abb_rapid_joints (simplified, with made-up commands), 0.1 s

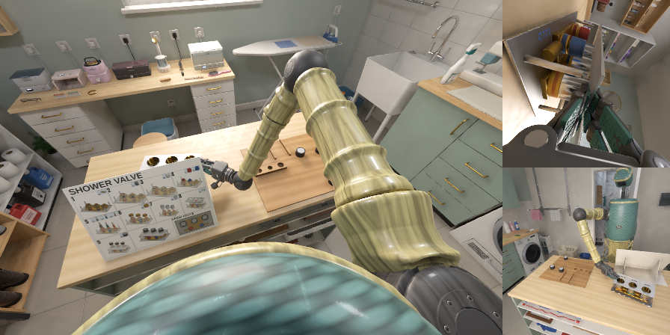R joints 101 10 21 106 -52 75 74, 754 54 943, 66 75 3, -1 -2 100, 4. Torso joints 771. Base. Head -16 50. Camera 124 -21 1614, 61 -17 -77, -27 -96 0
MoveAbsJ [101.0,10.5,21.1,105.8,-52.3,75.4,73.8], v10, fine, tool0;
g_MoveTo 3.7;
Set_torso [770.5];
Set_base [0.0,0.0,0.0];
Set_head [-15.9,50.3];

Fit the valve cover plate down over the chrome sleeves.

MoveAbsJ [100.2,10.2,20.9,105.1,-52.4,75.4,73.6], v80, fine, tool0;
g_MoveTo 0.0;
